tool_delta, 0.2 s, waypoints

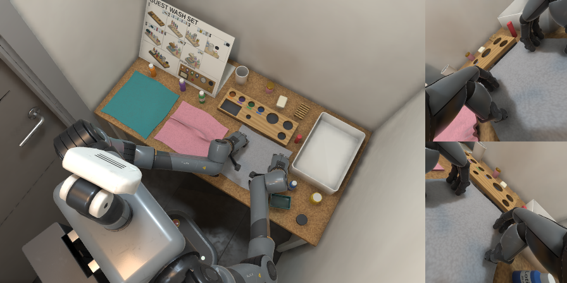R 249 1386 413, 0 100 0, 38 0 93, 55, tips 17 11 124, 27 82 125, 6 83 125, -16 83 121. L 105 1390 498, 0 100 1, -65 1 -76, 55, tips 17 -11 123, 27 -82 125, 6 -82 125, -16 -83 121. Base. Camera 1408, 0 93 36, 100 0 0

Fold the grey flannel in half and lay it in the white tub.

R500500503500500500501t500499500i500500501m500500500r500500499 L499500503499500500502t500500500i500498500m500500500r500500500 B500500500
